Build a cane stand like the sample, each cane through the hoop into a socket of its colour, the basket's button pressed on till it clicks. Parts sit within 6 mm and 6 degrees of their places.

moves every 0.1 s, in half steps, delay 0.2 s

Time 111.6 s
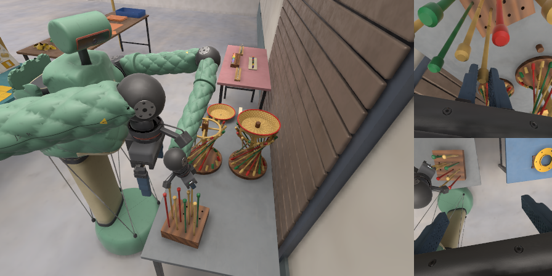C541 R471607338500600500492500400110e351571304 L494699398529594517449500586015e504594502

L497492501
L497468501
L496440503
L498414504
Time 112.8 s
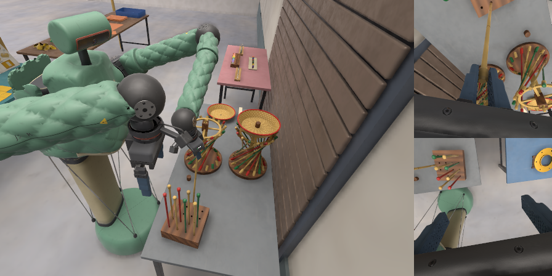C541 R471607338500600500492500400110e351571304 L499663413523596515442502582014e502576524

L528442588493486508500
L527442589494486506500
L529440593493488505500
L529440593492488507500
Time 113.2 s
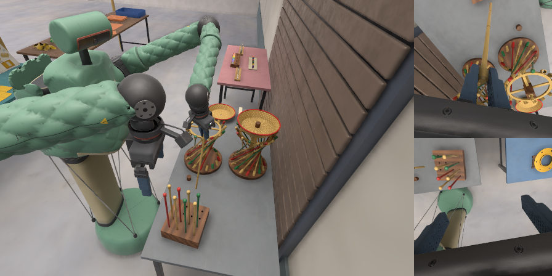C541 R471607338500600500492500400110e351571304 L506652432517598511435503576014e503573547

L530442591493486508500
L531442590493486508500e480500583
L531440590493488508500e476500582
L528442588493488508500
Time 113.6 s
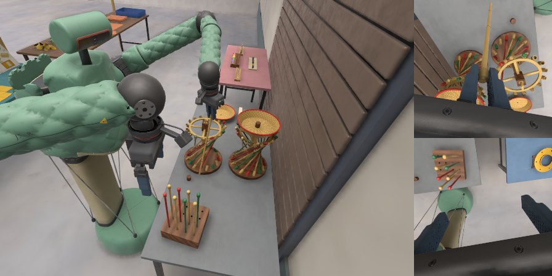C541 R471607338500600500492500400110e351571304 L513639452511599507427503569014e499572571

L527444592493486508500
L530446596492486507500
L529452598493488505500
L530458600494488506500
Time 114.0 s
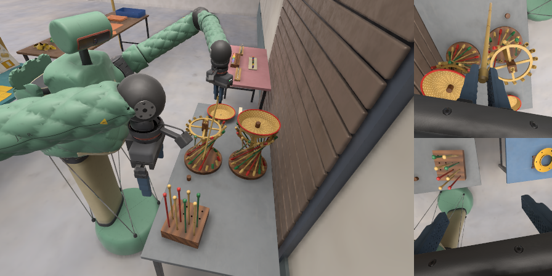C541 R471607338500600500492500400110e350572304 L520628470504600502421502561014e493572591

L529462602493488508500e469516570
L527470601493488508500
L526476603494488506500
L527484606493488505500
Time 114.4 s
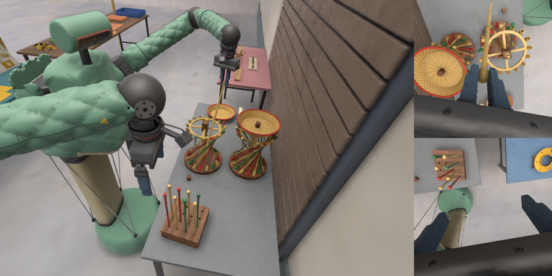C541 R471607338500600500492500400110e351572304 L527619492499600497416501554014e485576610

L526488607493488505500
L525494609494490506500e465528556
L525500609494490506500
L522506605494490506500
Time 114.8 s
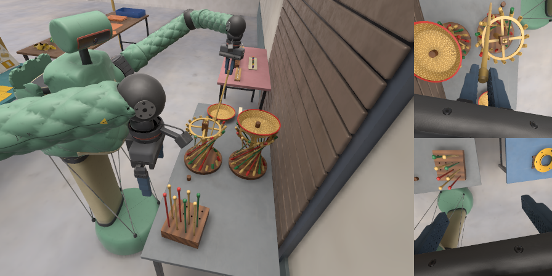C541 R471607338500600500492500400110e350572304 L534616514495600491411500546014e476582626

L521512604495490504500
L521514604495490504500
L522516610494490506500e465532543
L522516610494490506500
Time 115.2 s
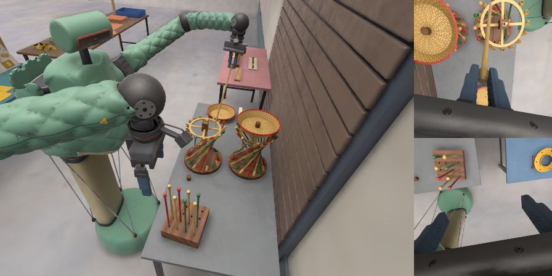C541 R471607338500600500492500400110e350572304 L540618537492599487408498539014e467589639

L522516607495490504500
L520518606495492504500
L522516607495492504500
L522514603495490504500e481520519
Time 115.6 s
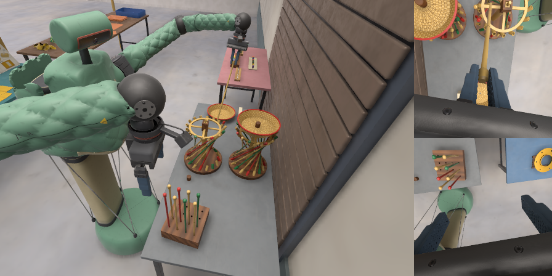C541 R471607338500600500492500400110e351572304 L545623560489598482406495533014e459596649

L519518599495490504500e482518517
L512526575496492503500
L507534547498496504500
L499538518499498502500
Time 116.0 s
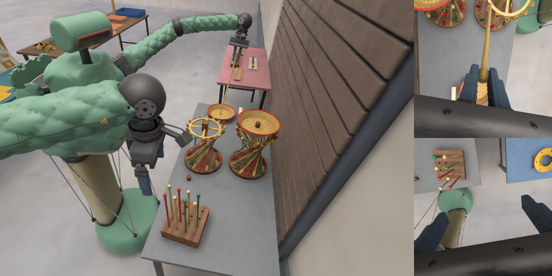C541 R471607339500600500492500400110e351572304 L550627581486596477404493526014e452602656

L496534498
L495518493
hold
hold
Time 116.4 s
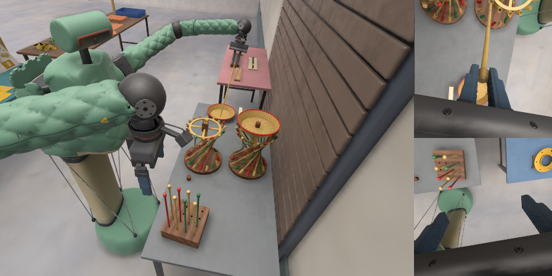C541 R471607339500600500492500400110e351572304 L551635585486596476404492525014e450606658

L496496500
hold
L497498501
L498498499
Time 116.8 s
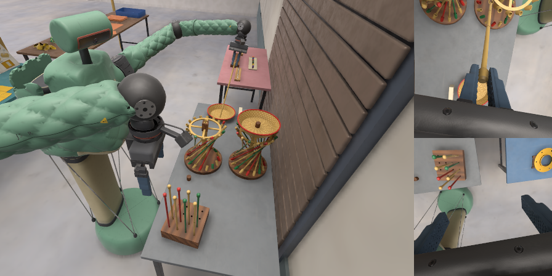C541 R471607339500600500492500400110e351572304 L550635584486596476404492525014e449606658

hold
hold
hold
L489508499498498499500
L481518497496498498500
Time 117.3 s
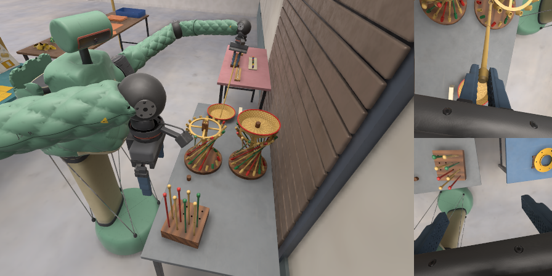C541 R471607339500600500492500400110e351572304 L550635584486596476404492525014e450606658

L482528490496498498500
L486534479
L485552465
L482566454e515508492
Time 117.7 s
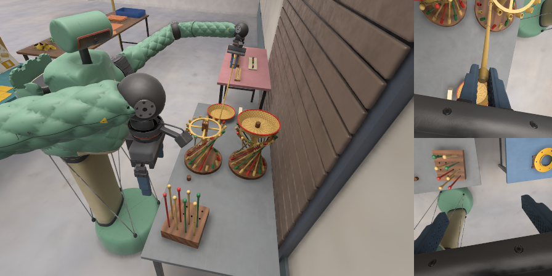C541 R471607339500600500492500400110e351572304 L548640582487596474403494524014e447609660

L479578446
L477582442
L476584444
L476582444
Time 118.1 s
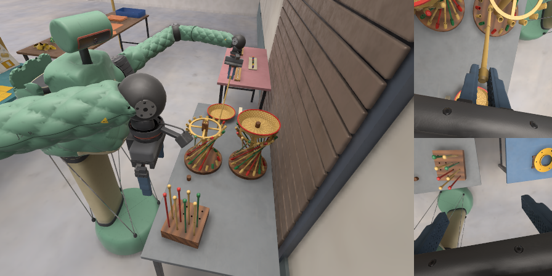C541 R471607338500600500492500400110e351572304 L544655572487596475403493524014e448611660

L476584444
L476584444e533514481
L479584443
L479582443
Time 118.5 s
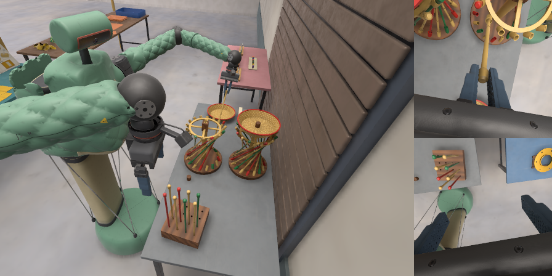C541 R471607339500600500492500400110e351572304 L540674559487596475403493524014e452616659

L477580446
L479574450
L482560458
L486544472e526508482
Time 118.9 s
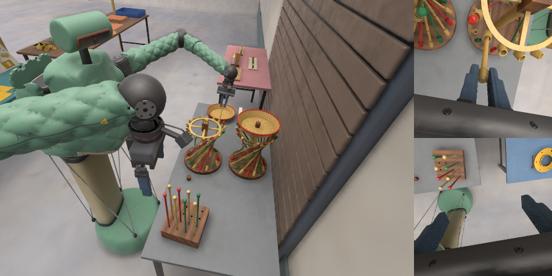C541 R471607338500600500492500400110e351572304 L535692547487596475403493524014e458620655

L491522486e519500485
Le511502492
hold
hold
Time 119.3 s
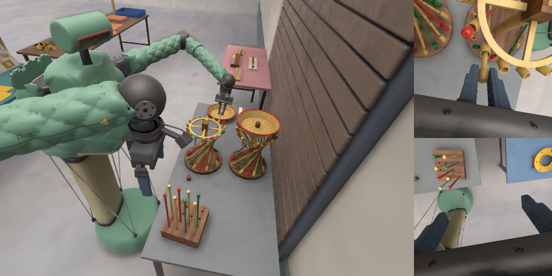C541 R471607338500600500492500400110e351572304 L533701542487596475403493524014e462622652

hold
hold
hold
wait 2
L496510495
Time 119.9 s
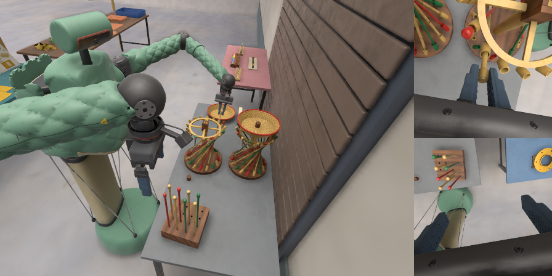C541 R471607338500600500492500400110e351572304 L533701542487596474403493524014e462623652

L491524486
L490530481
L492526482500500500514
L494516490
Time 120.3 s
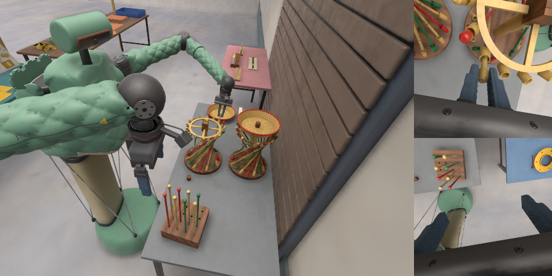C541 R471607338500600500492500400110e351572304 L532704539487596475403493524014e463623651

L496504498
hold
L498494504
L502476513
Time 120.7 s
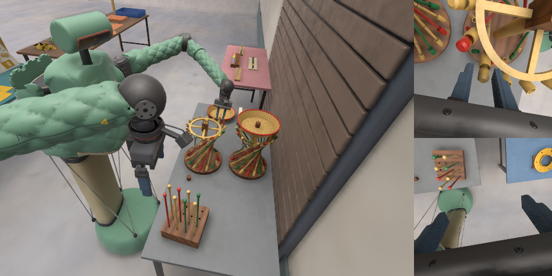C541 R471607338500600500492500400110e351572304 L532708537487596475403493524028e465625650

L503460515501502498500
L497456494502506496500
L485460465503512495500
L476460435507518492500e547476459
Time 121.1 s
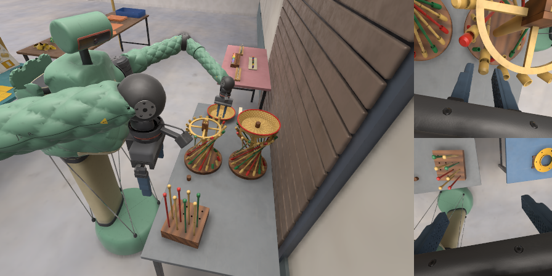C541 R471607338500600500492500400110e351572304 L532702539488596475403494525028e464624651

L473460415507520490500e558468447
L469458406507522490500e561464442
L468460408507522492500e561470438
L468456408505522491500e560470435
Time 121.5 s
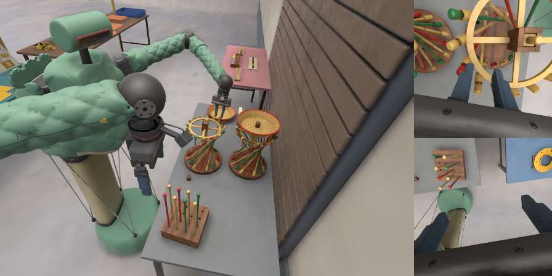C541 R471607338500600500492500400110e351572304 L527694524491598481407498537028e471618644

L467458409506522489500e561466426
L467456409506522489500e560462419
L468458408506522489500
L468460408505522491500
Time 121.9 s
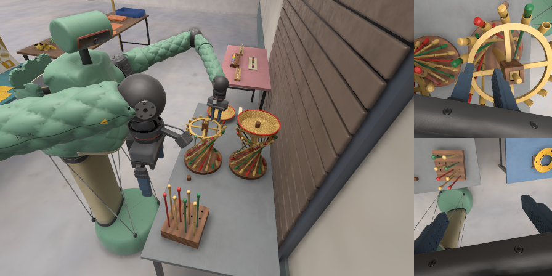C541 R471607338500600500492500400110e351572304 L521685503495599487415503552028e483610631

L469460406506522489500
L472464405507522490500e553464399
L473470403507522490500e550464391
L475474403506522489500e546470391
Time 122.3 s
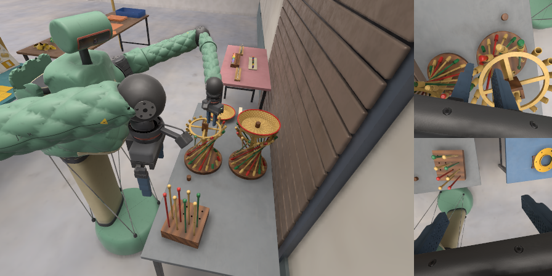C541 R471607338500600500492500400110e351572304 L514677483501600492425506566028e494602613

L477480399506524489500e543476387
L479488400506524489500e539482378
L482494399506524489500e534488378
L483498397506524489500e529490375
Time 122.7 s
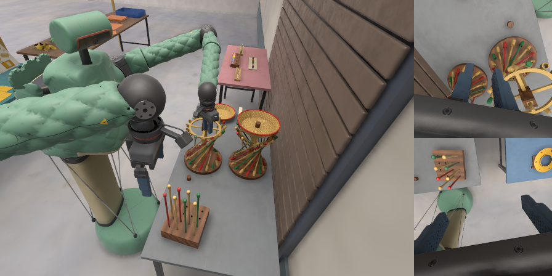C541 R471607338500600500492500400110e351571304 L509673461507600497438507578028e503594590

L485504397506524489500e525494370
L488508396506524489500
L489512399506522489500
L488514396507524488500
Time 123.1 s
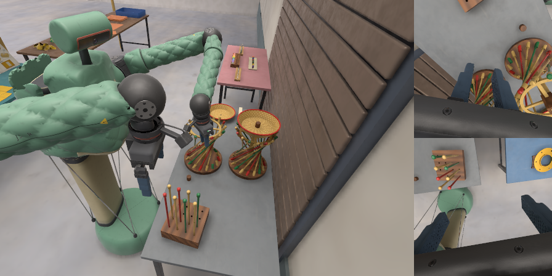C541 R471607338500600500492500400110e351571304 L506673438515599500454507588028e508590563

L492512398507524488500
L491512399506522489500
L489514399506522489500e491510379
L490514397506524489500e485512376
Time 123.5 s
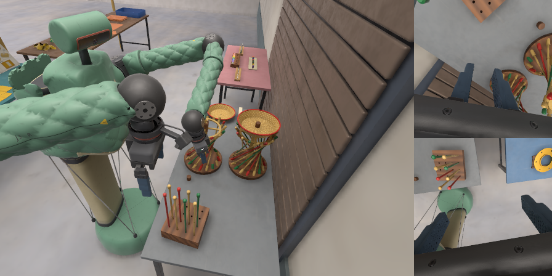C541 R471607338500600500492500400110e351571304 L504677415523597502470505595028e510590538

L491516399506524489500e482518381
L490524413505520491500
L492534430502516492500
L496538457501510494500
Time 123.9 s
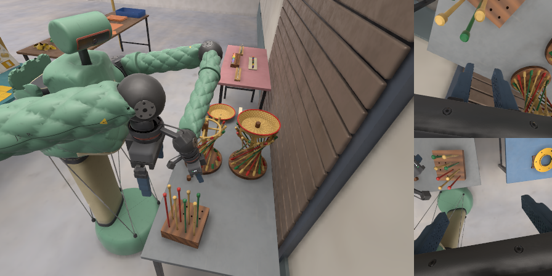C541 R471607338500600500492500400110e351571304 L502681392530595503487501599028e506592513

L497532485
L498518499
L498504504498502499500
hold
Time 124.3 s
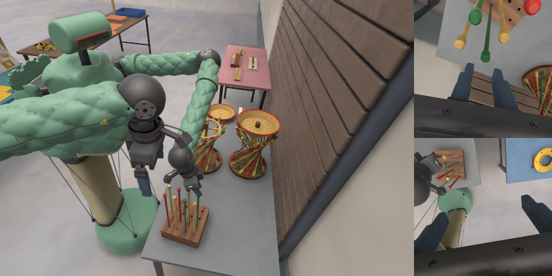C541 R471607338500600500492500400110e351570305 L502689384533594502493500600028e504596502

L497496501500500500500
hold
L497500501
L496520503
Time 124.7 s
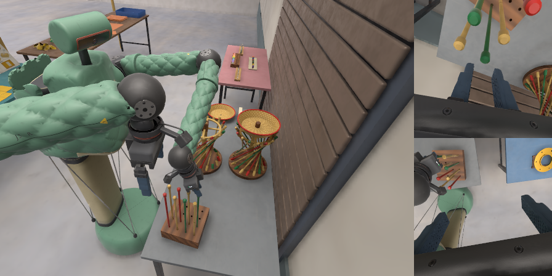C541 R471607338500600500492500400110e351571304 L502689384533594502494500600028e504597501

L498538504
L498542504
L498534504
L496516503
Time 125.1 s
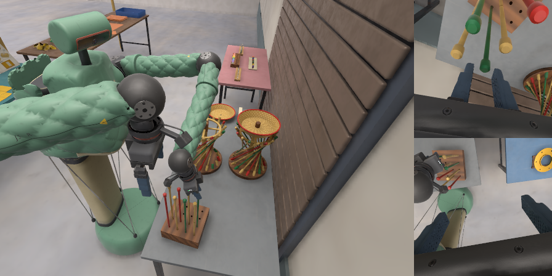C541 R471607338500600500492500400110e351571304 L502695383533594502494500600028e505599500

hold
hold
L498496504500500500479
hold
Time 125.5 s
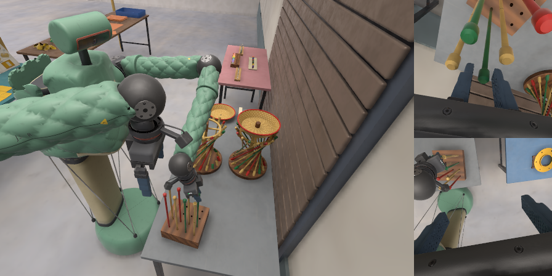C541 R471607338500600500492500400110e351571304 L501699384533594502494500600028e505602500

hold
hold
L497492501
L497468501
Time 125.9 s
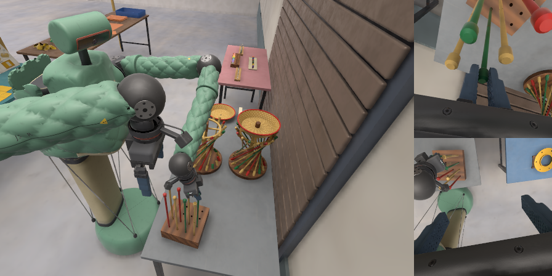C541 R471607338500600500492500400110e351571304 L501699384533594502494500600015e505602500

L496438503
L498410504
L498400508e491456509
L501408528497494501500e494456524
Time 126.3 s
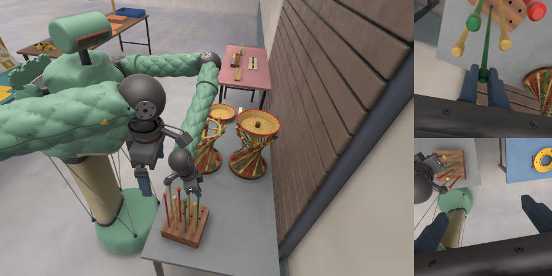C541 R471607338500600500492500400110e351571304 L501690384533594502494500600015e505599501

L505422550496488503500
L508436577494482506500
L512442595493476508500
L514446605493474510500
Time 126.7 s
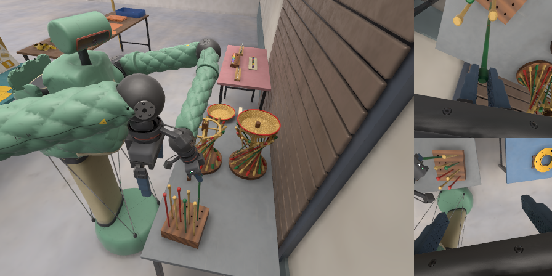C541 R471607338500600500492500400110e351571304 L502672391532595502488502599014e504588509

L510448603493474508500
L510444603493474508500
L509446601493474508500
L509448601493474508500
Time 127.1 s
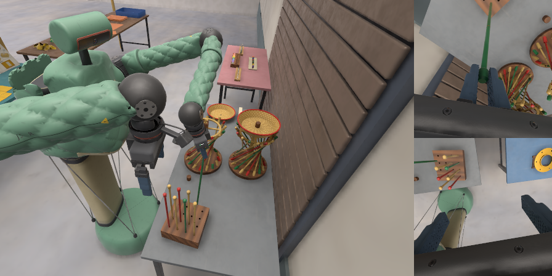C541 R471607339500600500492500400110e351571304 L506661412526597502469506595014e506583532

L509446601493474508500e489488596
L512446604493474508500e485488599
L512446604493476510500e482494600
L513446602493476510500
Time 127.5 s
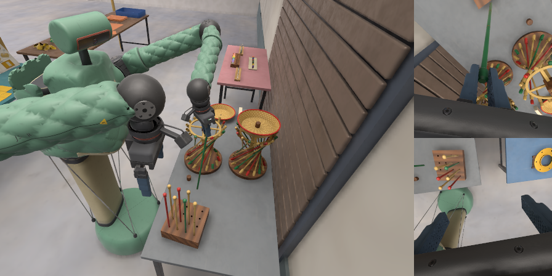C541 R471607338500600500492500400110e350571304 L508650434520598501452509587014e505579556

L511446601493474508500
L509446601493474508500
L509446601493474508500
L512446600493474508500
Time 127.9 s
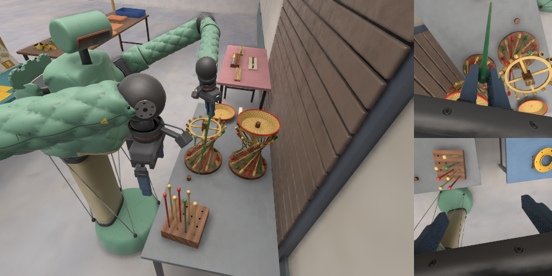C541 R471607338500600500492500400110e351571304 L512638456514599498435510576014e499577580

L511444601493474508500
L509448601493476508500e456502581
L511448601493476508500
L510446603493476508500
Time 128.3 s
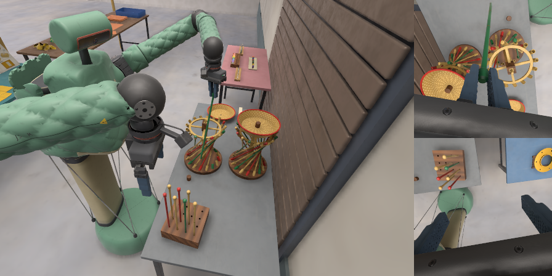C541 R471607338500600500492500400110e350572304 L514627477508600495422509562014e491577602

L509450605493474508500
L509458605493474508500
L508464607493476508500
L507472609493478508500e447522569
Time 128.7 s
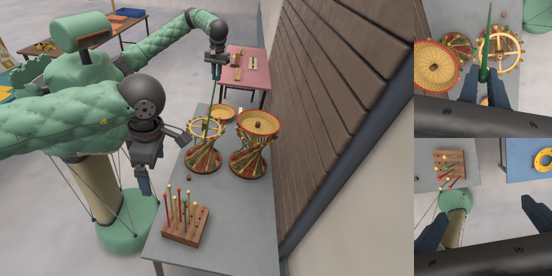C541 R471607338500600500492500400110e351572304 L517617499504600491411507545014e479579621

L507476613494478506500
L505484612494478506500
L504492614494478506500
L503500613494478506500
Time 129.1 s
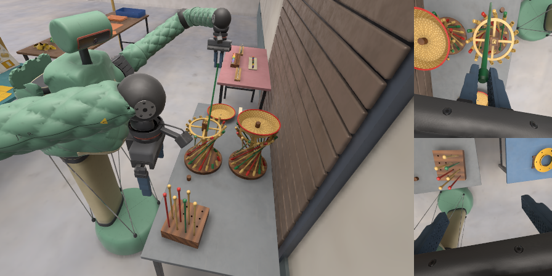C541 R471607338500600500492500400110e351572304 L519612519501599487405505531014e466584638

L502508615494480506500e439540558
L500516614494482506500
L499520611494482506500
L497526610495482504500
